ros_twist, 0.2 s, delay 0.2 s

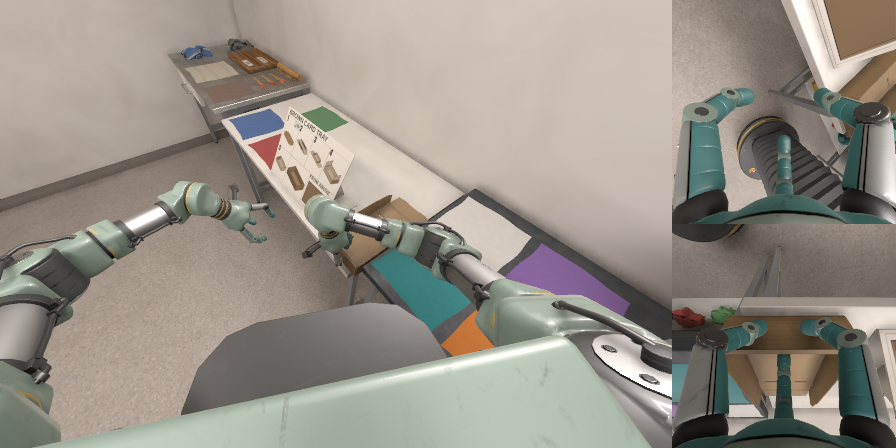R 475 -88 856, 9 -19 -98, 99 -6 10, 44, tips 0 -30 147, 26 15 147, -26 15 147. L 594 151 904, 23 -47 -85, 37 -76 53, 76, tips 0 46 147, 40 -23 147, -40 -23 147. Base. Head -10 52. Camera 101 -12 1500, 60 -11 -79, -17 -98 0

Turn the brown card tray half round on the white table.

right_twist: {linear: {x: 0.003, y: 0.001, z: -0.002}, angular: {x: 0.00, y: 0.00, z: 0.00}}
right_gripper: {position: 0.043}
right_thumb: {thumb_x: 0.000, thumb_y: 0.000, thumb_z: 0.000}
right_index: {index_x: 0.000, index_y: 0.000, index_z: 0.000}
right_middle: {middle_x: 0.000, middle_y: 0.000, middle_z: 0.000}
left_twist: {linear: {x: 0.000, y: 0.000, z: 0.000}, angular: {x: 0.00, y: 0.00, z: 0.00}}
left_gripper: {position: 0.076}
left_thumb: {thumb_x: 0.000, thumb_y: 0.000, thumb_z: 0.000}
left_index: {index_x: 0.000, index_y: 0.000, index_z: 0.000}
left_middle: {middle_x: 0.000, middle_y: 0.000, middle_z: 0.000}
cmd_vel: {linear: {x: 0.000, y: 0.000}, angular: {z: 0.00}}
head: {pan: 0.00, tilt: 0.00}
